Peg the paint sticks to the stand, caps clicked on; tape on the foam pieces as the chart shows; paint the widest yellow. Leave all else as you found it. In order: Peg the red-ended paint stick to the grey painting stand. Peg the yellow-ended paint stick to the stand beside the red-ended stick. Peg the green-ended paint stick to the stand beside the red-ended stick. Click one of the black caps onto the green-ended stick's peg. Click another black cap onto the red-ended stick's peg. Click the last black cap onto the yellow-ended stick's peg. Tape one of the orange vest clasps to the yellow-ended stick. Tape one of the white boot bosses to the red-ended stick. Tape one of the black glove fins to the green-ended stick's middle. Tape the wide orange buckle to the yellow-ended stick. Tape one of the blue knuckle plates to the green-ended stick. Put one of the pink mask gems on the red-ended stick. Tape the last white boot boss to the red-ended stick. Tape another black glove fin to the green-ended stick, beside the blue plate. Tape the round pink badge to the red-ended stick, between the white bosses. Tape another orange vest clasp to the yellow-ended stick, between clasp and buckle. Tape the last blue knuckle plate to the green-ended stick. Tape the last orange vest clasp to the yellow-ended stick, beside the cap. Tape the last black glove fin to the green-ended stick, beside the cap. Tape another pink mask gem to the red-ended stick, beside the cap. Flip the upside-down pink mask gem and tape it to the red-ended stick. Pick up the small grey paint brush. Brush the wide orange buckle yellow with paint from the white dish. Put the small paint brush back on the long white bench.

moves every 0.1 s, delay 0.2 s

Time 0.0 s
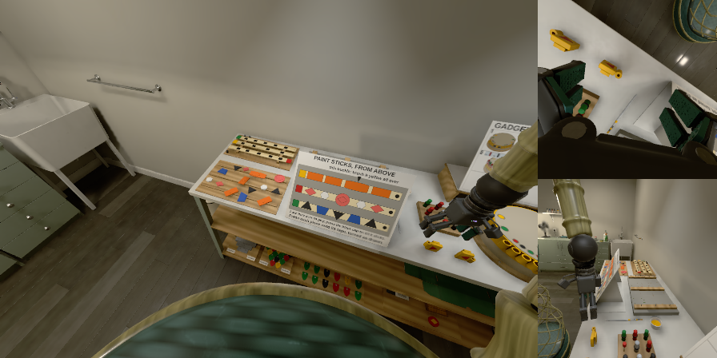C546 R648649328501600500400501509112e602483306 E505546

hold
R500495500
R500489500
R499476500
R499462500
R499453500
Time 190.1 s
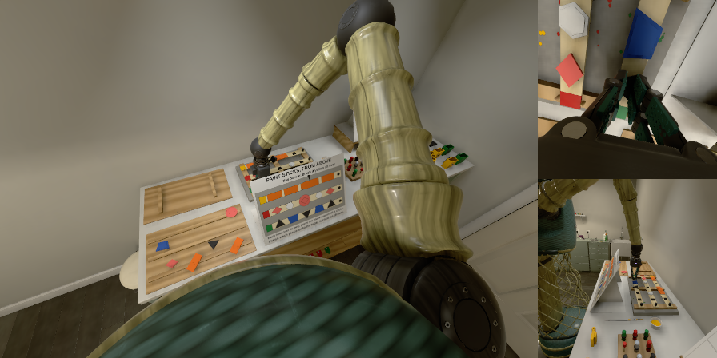C550 R492687399500600500538500408014e553528379 E473550

hold
R500496500
R498489499
R491481495
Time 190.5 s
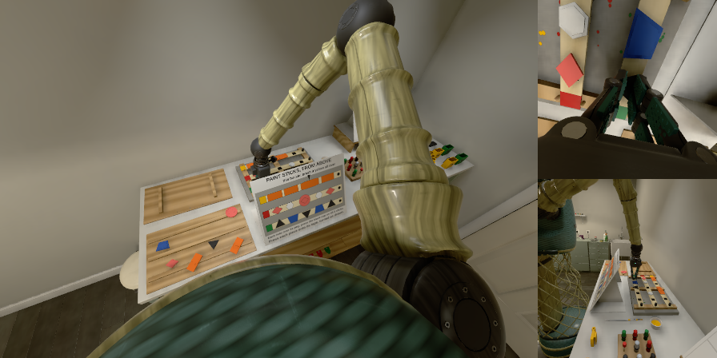C550 R492687399500600500538500408014e553528379 E473550

R482477489500500500540
R469485479500500500540e478489496
R458495471500500500540e462493497
R456503465500500500539e451495496
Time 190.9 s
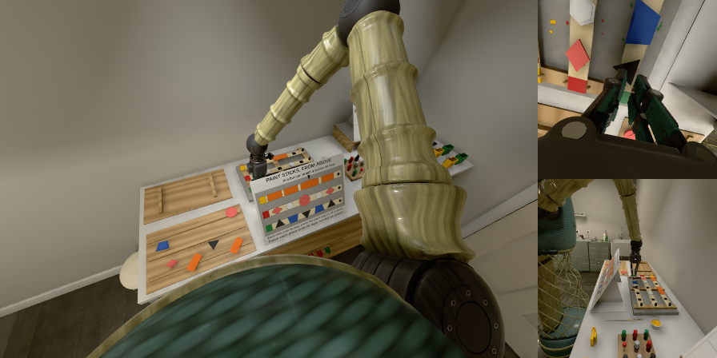C550 R484679394499600500538500408030e549522377 E473550

R457504463500500500500e449495494
R459503461e450496492
R460503461e451497490
R462503464e454499489
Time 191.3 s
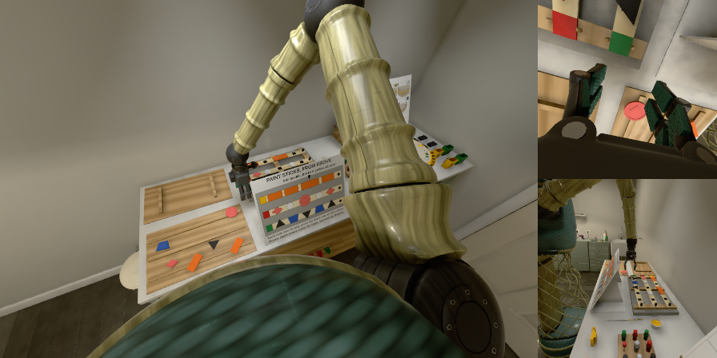C550 R466680379500600500538500407069e528520374 E473550

R466503468e461500489
R476503476
R485501485
R494500494
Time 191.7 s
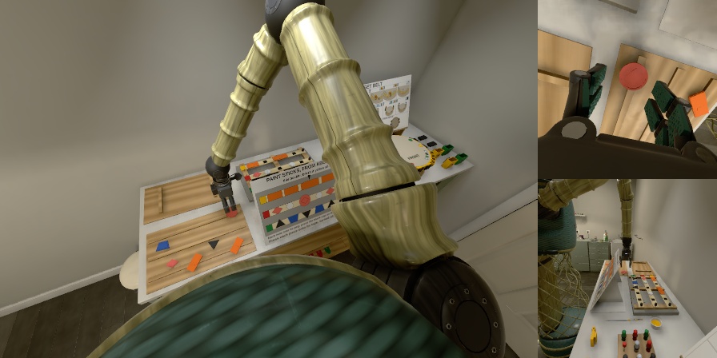C550 R453681365500600500538500407069e510519369 E473550

hold
hold
R500500500
hold
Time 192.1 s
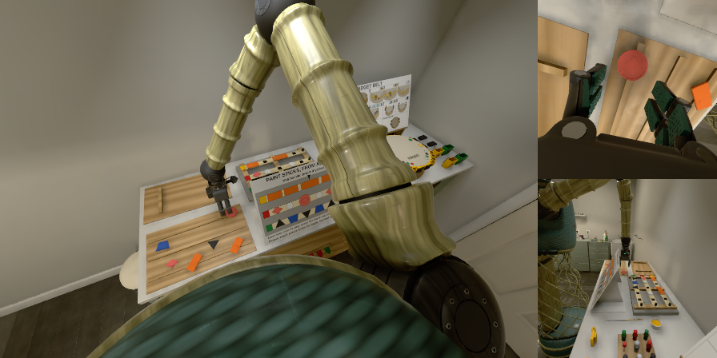C550 R451682364500600500538500407069e508519368 E473550

R503504500
R507510501
R510517502500499500500
R512521503
R510520502500499500500e496514505
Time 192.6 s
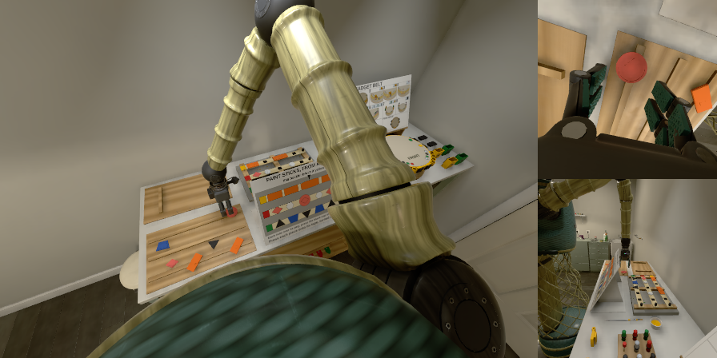C550 R453685364500600500538500408069e507521369 E473550

R505516501
R502513501
R500510500500500500470
R499506499
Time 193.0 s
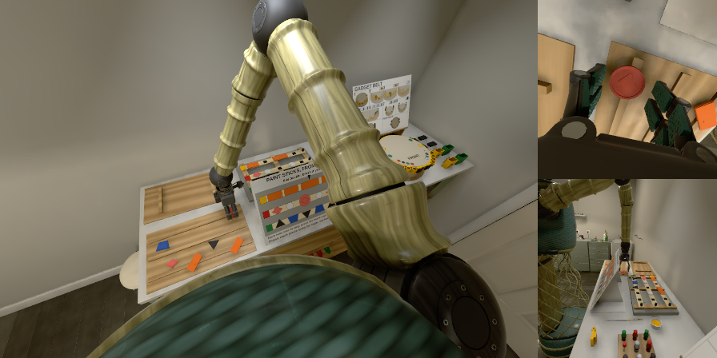C550 R456693365500600500539500408069e505527371 E473550

hold
hold
R500499500
R500493500
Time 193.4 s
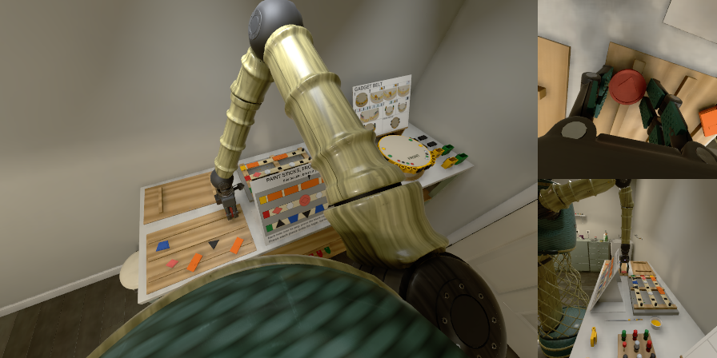C550 R456695365500600499539500408044e504528371 E473550

R501482501
R506468506
R513462515e542477503
R524471531e554487509
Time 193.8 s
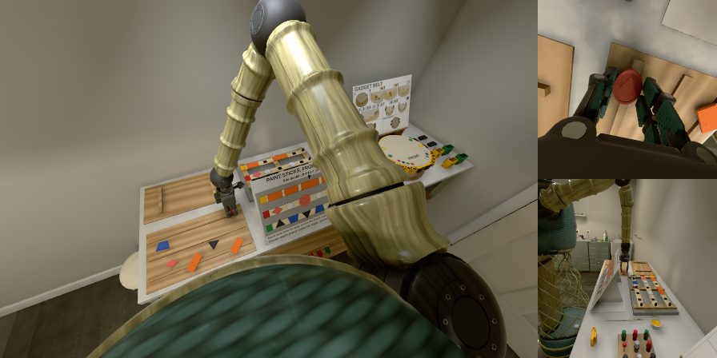C550 R456691365500600500539500408040e506525370 E473550

R535487544e559501514
R541498550e559510515
R542500549500501499500e556512512
R543499548e553511508
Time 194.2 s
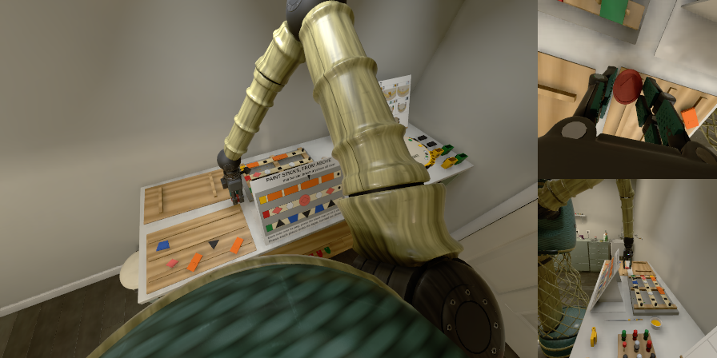C550 R468680380499600500539500408040e533520375 E473550

R543499547e551512506
R544499547e550513504
R545500546e547514502
R545501545e543514500
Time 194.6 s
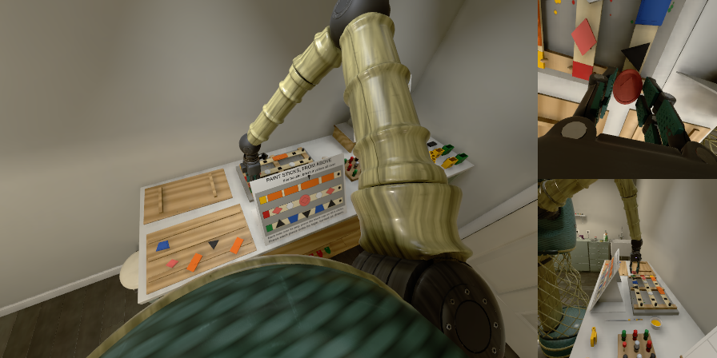C550 R486679401500600499539499408040e557526378 E473550

R545500545501501500500e540515499
R542500542e535514498
R538502538e529516499
R526508527
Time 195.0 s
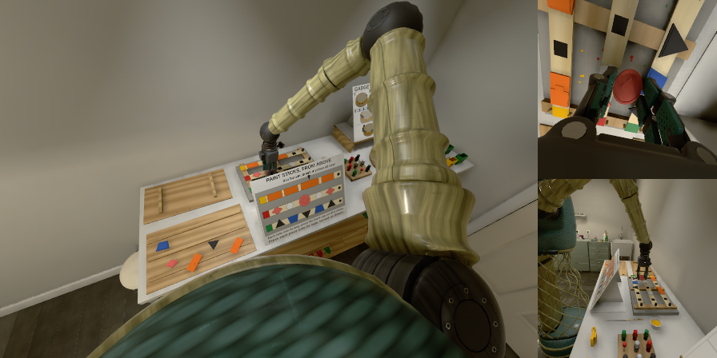C550 R505679420499600499538500408040e574533377 E473550

R514512514
R504508504
hold
R499499499
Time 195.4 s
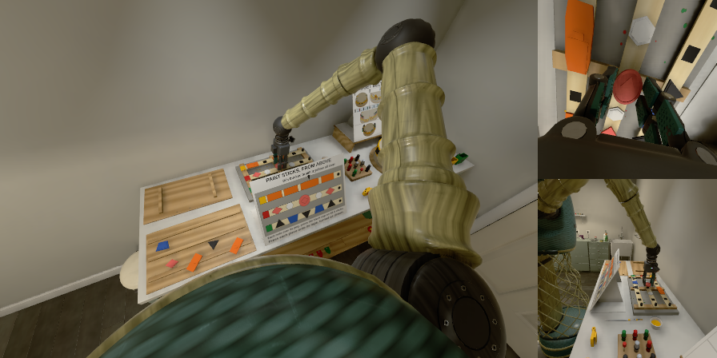C550 R515683430499600499538500407040e579538377 E473550

hold
R500501500
R499505499
R498510498
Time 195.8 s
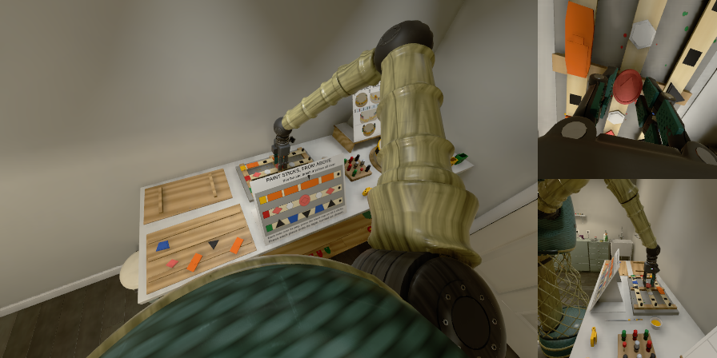C550 R515683430500600500538500408040e579538378 E473550

R498510498
R499508499500500500522
R500504500
hold
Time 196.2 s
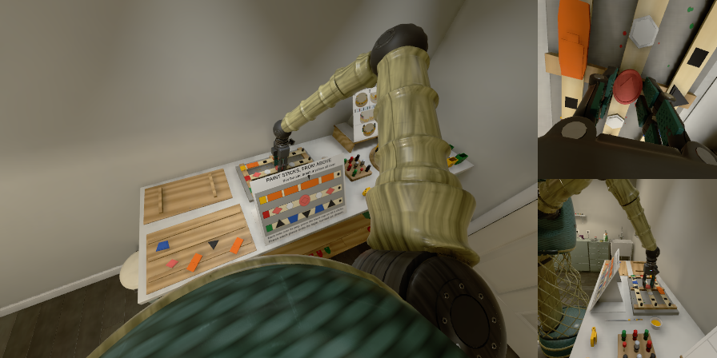C550 R515687430500600500538500408040e577540379 E473550

hold
hold
R499497500
R499495500
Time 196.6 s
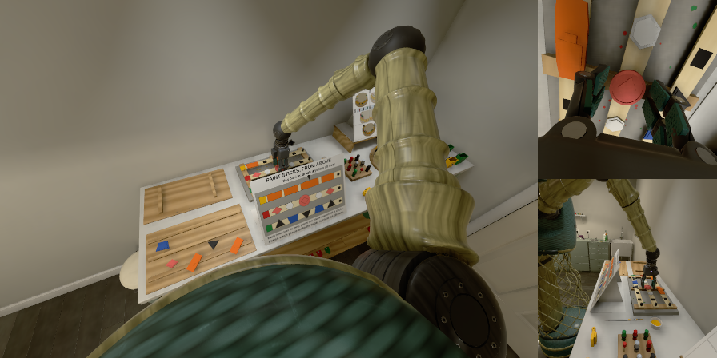C550 R515688430500600500538500408062e577541379 E473550

R500494499
R500494499
hold
hold
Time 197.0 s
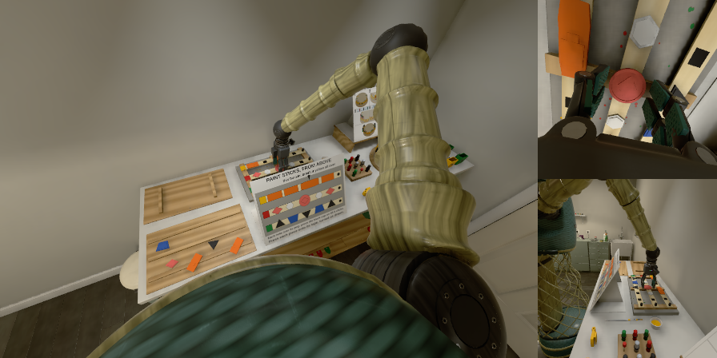C550 R515686430500600500538500408062e577539379 E473550

R499499500500500500460
R500499500500500500460
R500499499500500500460
R500500499500500500473
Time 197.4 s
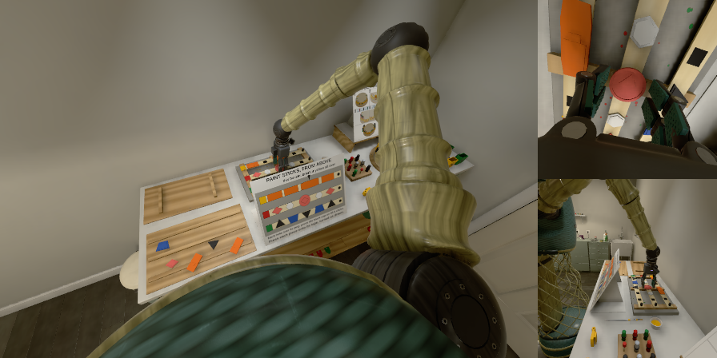C550 R515685430500600500538500408041e577539378 E473550

hold
hold
hold
R499502499
R499504499
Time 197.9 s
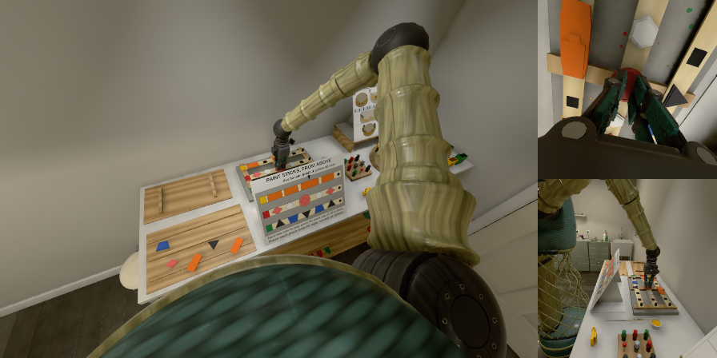C550 R515685430500600500538500408014e578539378 E473550

R500505500
R500505500
hold
hold
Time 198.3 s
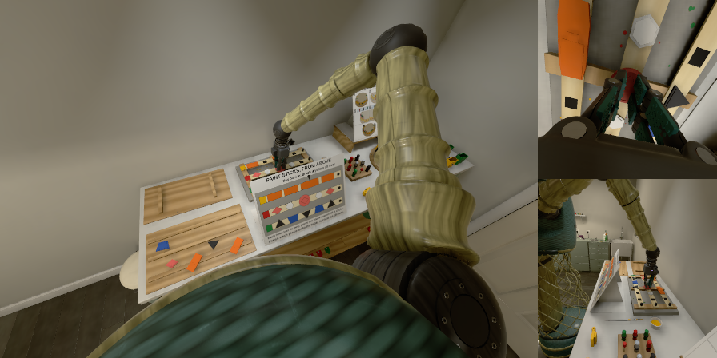C550 R515687430500600500538500408014e577540379 E473550

R500497500
R498489498e505494497
R489481490500498500500e502488496
R478479478500495500531
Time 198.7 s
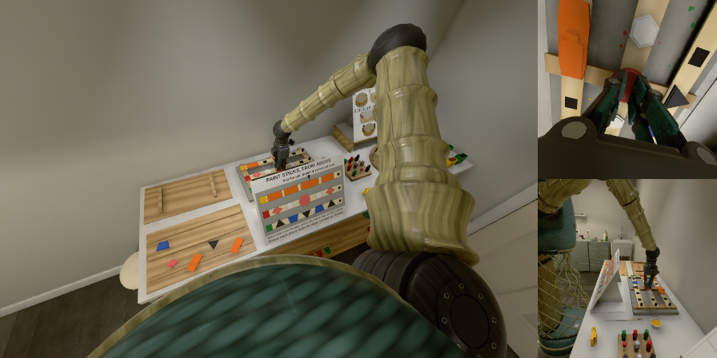C550 R515686430500600500538500407014e578538378 E473550

R465485467500492500500
R457494460500491500500e470485501
R454499457500490500500e465488502
R455500456500489500500e463490502
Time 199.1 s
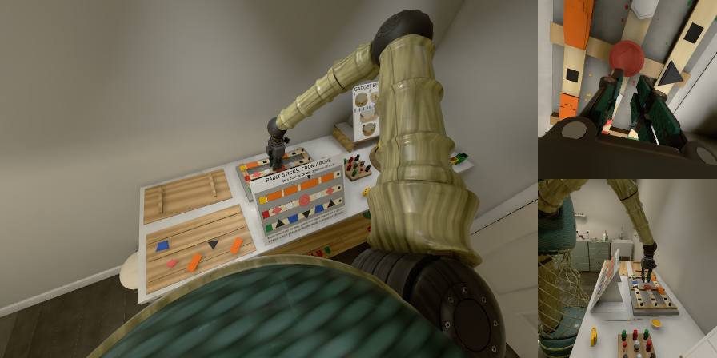C550 R506679422499600500544500410033e573533378 E473550

R455499456499489500500e460491501
R454499455499490500500e458492500
R453499455500490500500e457493499
R456500455500490500500
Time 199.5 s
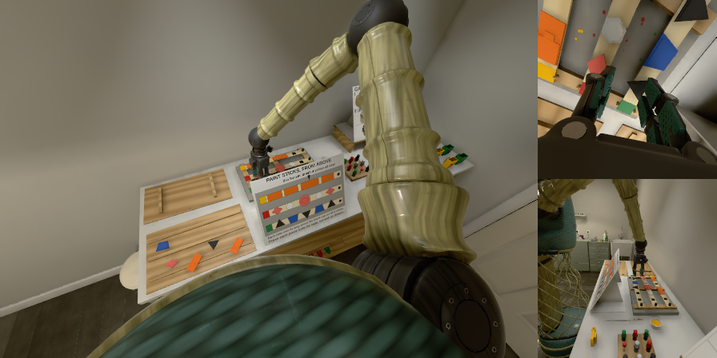C550 R487679403500600500557500418045e557527378 E473550

R460500452499489501500
R464500449499489501500e458493493
R470500445500489500500e458492491
R475500442500489500500
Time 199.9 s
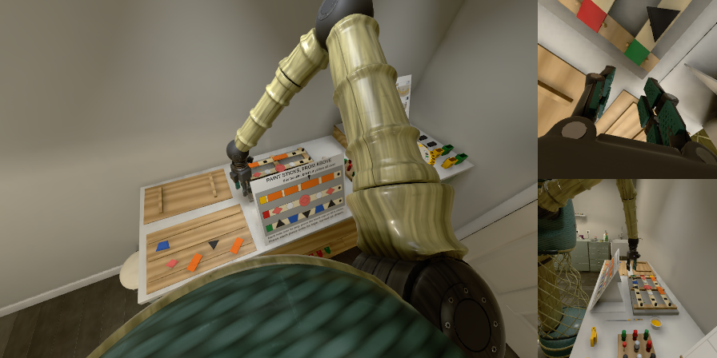C550 R467679381500600500571500430045e533523376 E473550

R483501440500489500500
R491502439499489500500e460490485
R499502438499489501500e466493486
R506503439499490501500e469495487
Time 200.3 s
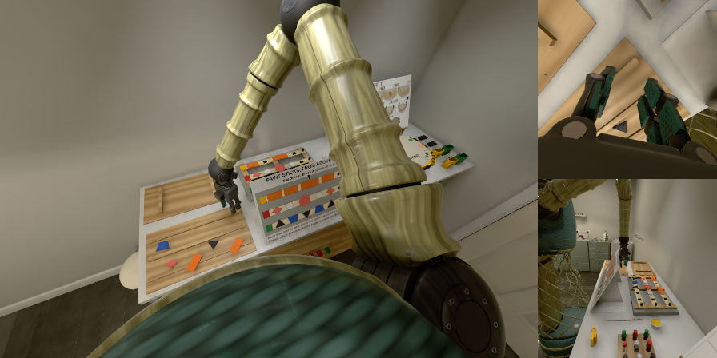C550 R458680356501600501582500442045e514518370 E473550

R512503443500491500500e476500491
R514503447500492500500e485507498
R511502461499494500500e493509502
R509501476499497500500e497507502
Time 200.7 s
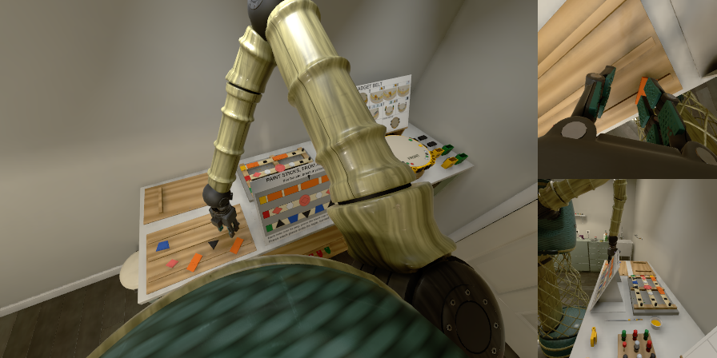C550 R461681331500600501589500455045e503518366 E473550

R504501489e499504501
hold
hold
R500500500
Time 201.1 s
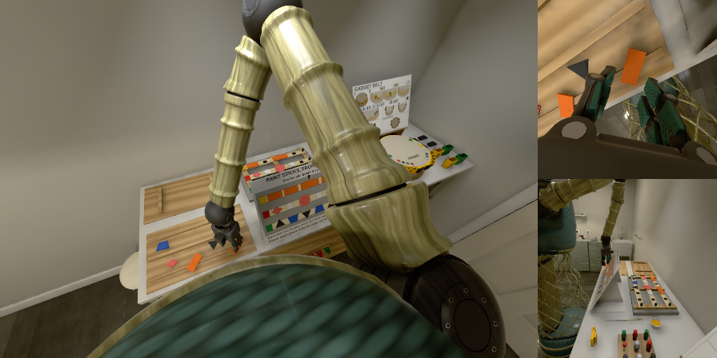C550 R464682321500600500591500458045e502520367 E473550

hold
R502505502500499500500
R504510504500498500500
R506517507500498500500
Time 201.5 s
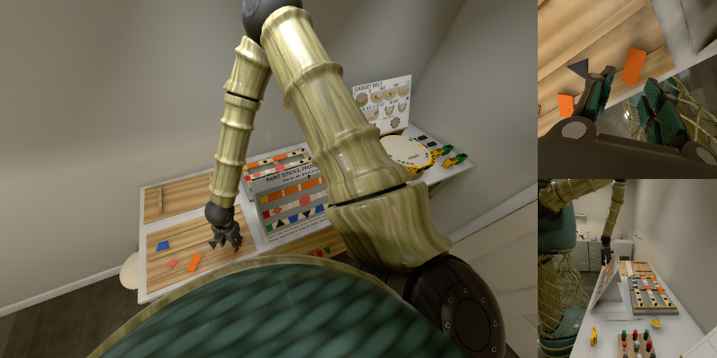C550 R464682321500600500591500458045e502520367 E473550

R507522509500498500500
R506521507
R503516503
R501512501
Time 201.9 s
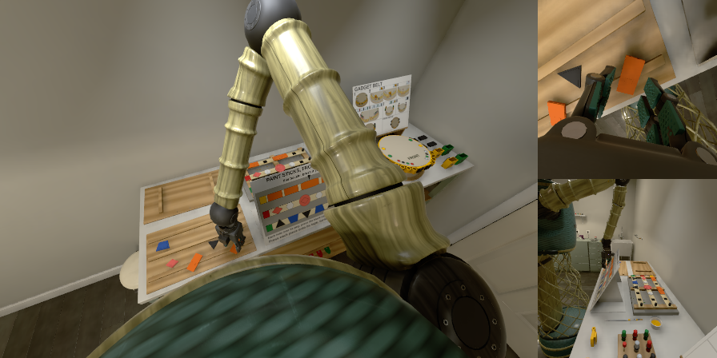C550 R466690325500600500592500461045e503528371 E473550

R500510499500500500477
R500506499
hold
hold
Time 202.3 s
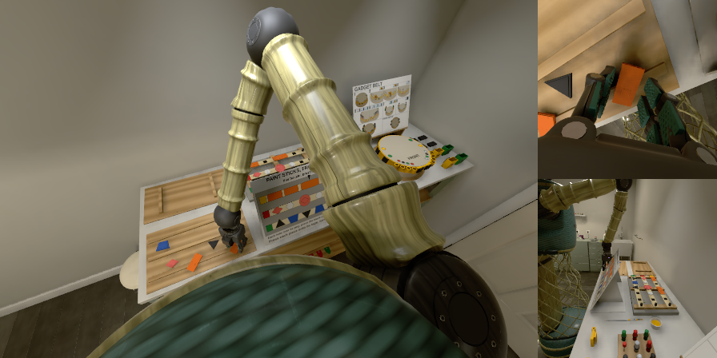C550 R467695325500600499592500461035e503533372 E473550

R500499500
R500492500
R499483501
R496469507500503500500e505464487
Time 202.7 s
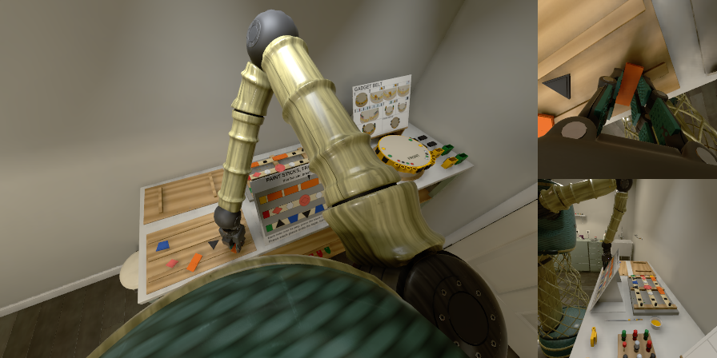C550 R467694325500600499592500461024e503531372 E473550

R492461517500508500500e508454482
R486471534500516500500e511464487
R482487551500522499500e514484497
R484497561500524499500e522501508
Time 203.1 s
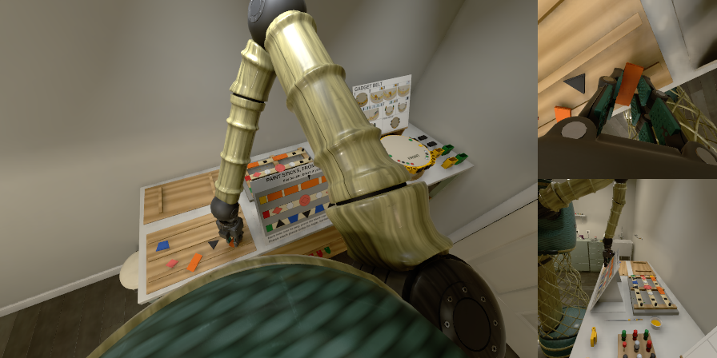C550 R465681331499600500589500454024e506516367 E473550

R490499564500523500500
R498499563500520500500
R504499561500517500500e537514516
R511499560500513500500e539515515
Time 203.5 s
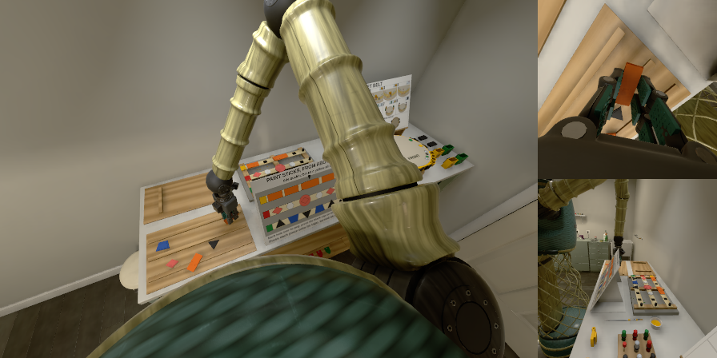C550 R459680352500600500571499429024e515517369 E473550

R517500560501510500500e540514513
R522500560501508500500
R526500558501506500500
R528500556501505500500e538515508
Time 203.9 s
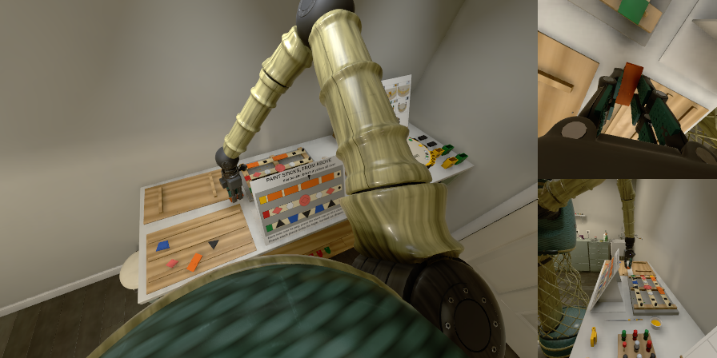C550 R464679382500600499553499415024e536525377 E473550

R528501555501504500500e537517507
R528501556501504500500e533517506
R528500557501504500500
R528500556500505500500
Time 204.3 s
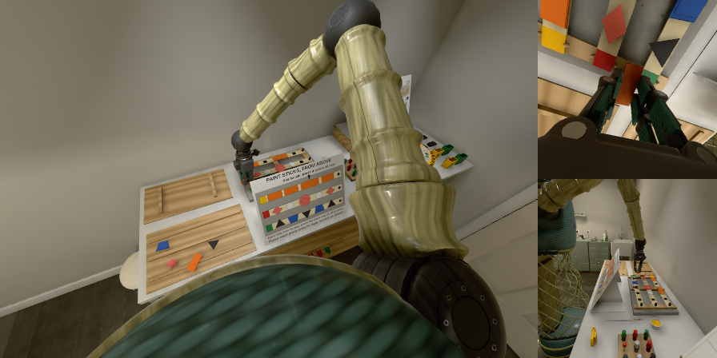C550 R476679407500600499547499412024e552532380 E473550

R528500555501505500500
R527501552501504500500e518521504
R524502548501503500500e514521504
R517507533501503499500e506519504
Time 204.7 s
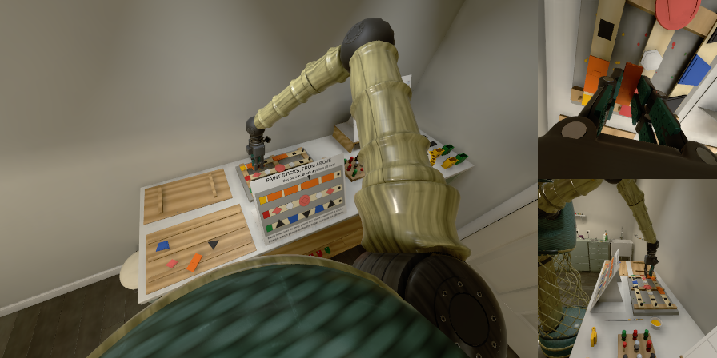C550 R488679431500600499541499409024e562541382 E473550

R508510517e498512503
R502508505
R499502501501500500500
R499499499
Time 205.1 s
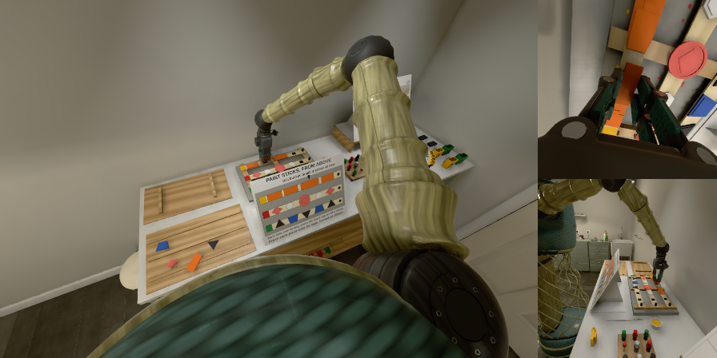C550 R494683443500600499538499407024e563547383 E473550

hold
R500501499
R499505500
R499509500
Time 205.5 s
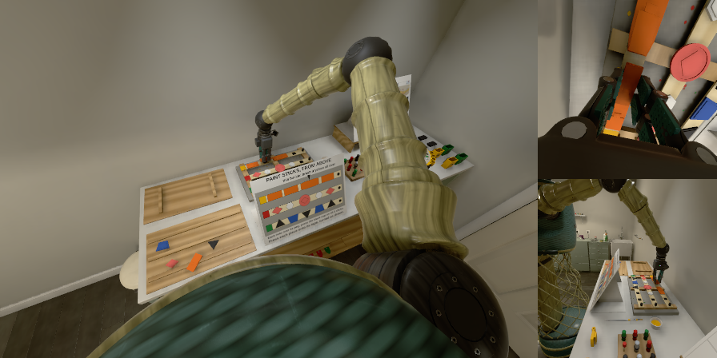C550 R494683443500600500538500407024e563547383 E473550

R499510499
R500509499500500500515
hold
hold
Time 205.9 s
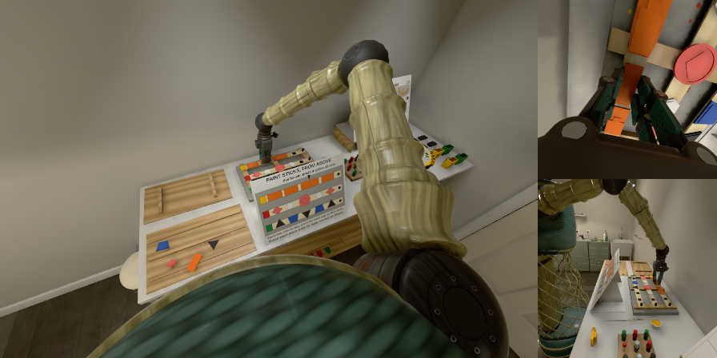C550 R494687443500600500538500407024e561549384 E473550

hold
hold
R499496500
R499492500500500500475
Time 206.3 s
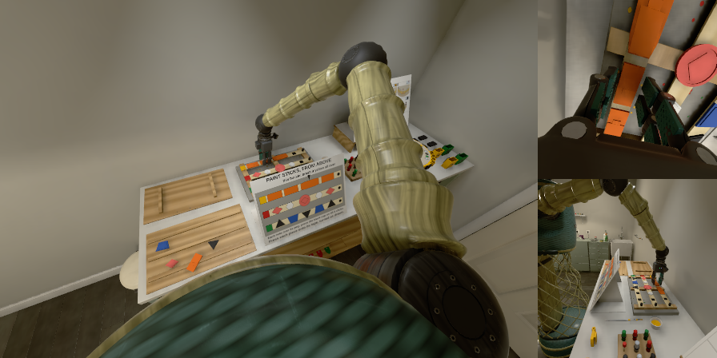C550 R494687443500600500538500407039e561549384 E473550

hold
R500497499
hold
hold
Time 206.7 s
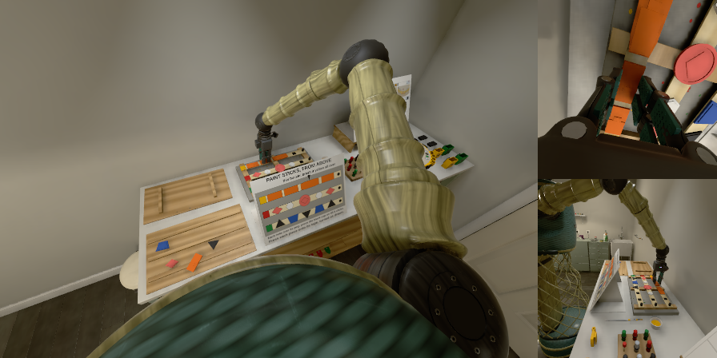C550 R494685443500600500538500407013e562548384 E473550

R499502500
R499504499
R500505499
R500505500
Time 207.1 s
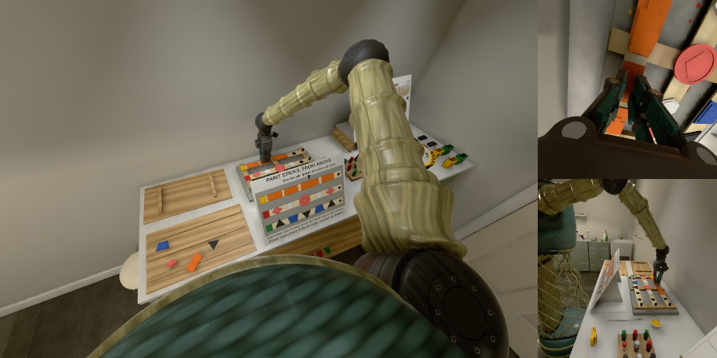C550 R494686443500600500538500407014e561549384 E473550

hold
hold
R500496500
R498488498500499500500
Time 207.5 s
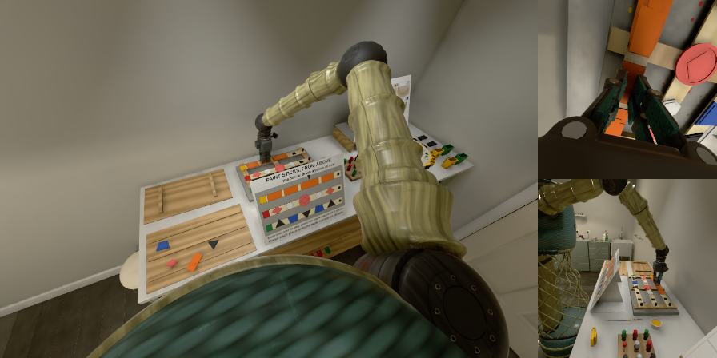C550 R494686444500600500538500407014e561549384 E473550

R489481488500496500500
R479480475500492500540e498482496
R467486463500488500540e490484497
R460496456500485500540e481489499
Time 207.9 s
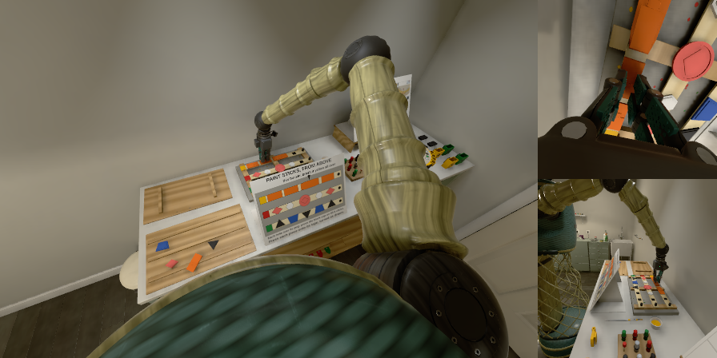C550 R492682441500600500540500408014e561545383 E473550

R458501453500483500529
R458501453499483500500
R458500451499484500500e470491498
R459500452500484500500e469494498
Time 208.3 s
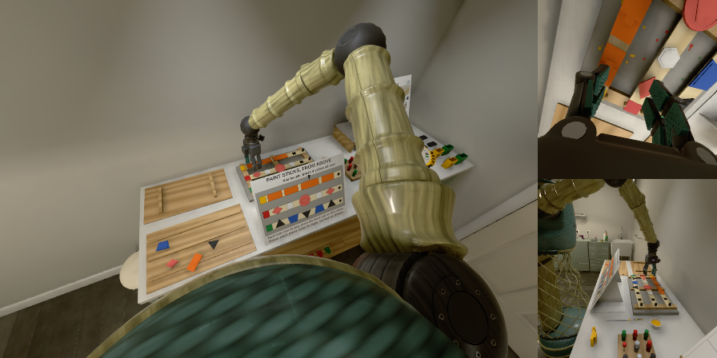C550 R475679421500600500561500421066e550538382 E473550

R458501451500483500500e467495497
R458501452499484500500e465495496
R458501452499484501500e465498496
R458500452500484501500e464499495
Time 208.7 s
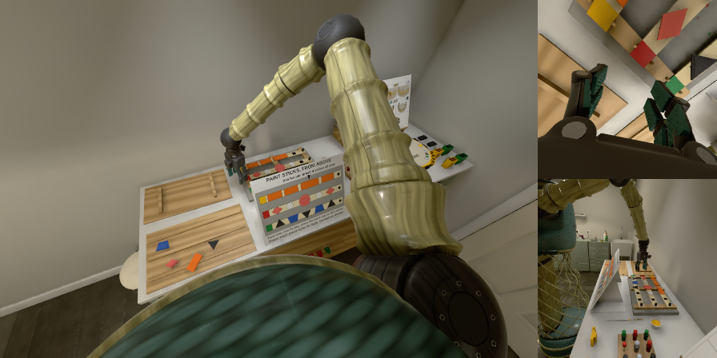C550 R457680400500600500579500438066e535535381 E473550

R458501452500484500500
R458501452499483500500
R458500452499483500500e460502491
R459500452500484500500e461503490
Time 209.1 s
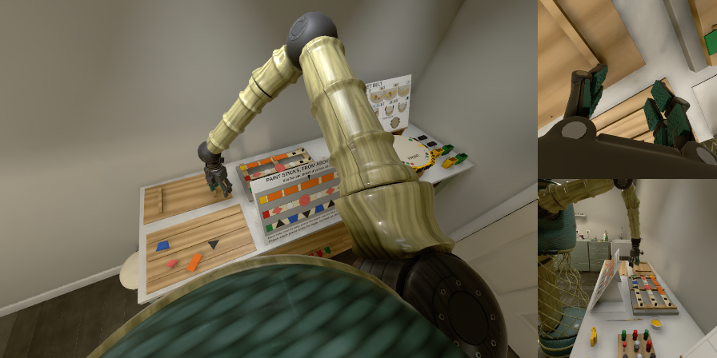C550 R439680380500600500591500459066e518535378 E473550

R458500451500484501500e459504488
R458501451500484501500e459505486
R458501452500483501500e459507485
R458501452499483500500e458508483
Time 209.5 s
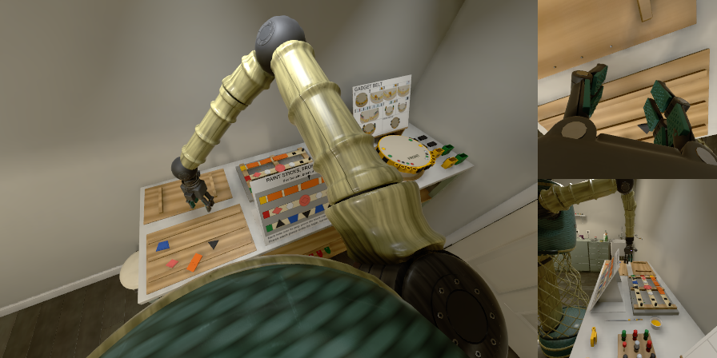C550 R424681362500600500598500479066e505536374 E473550

R459500453499484500500e459509482
R459501453500484501500e462511482
R460501454500484501500e463512481
R464501458500486500500e466511481
